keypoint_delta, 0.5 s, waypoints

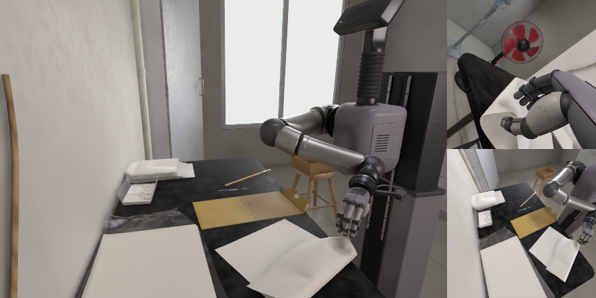R 302 375 568, -29 89 -35, -57 -46 -68, 30, tips 13 18 104, 17 61 105, 3 60 105, -11 61 102. Camera 439, 0 28 96, 100 1 0

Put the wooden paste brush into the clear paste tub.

R483438481530507535525525530t500500500i500501500m500501500r500499500
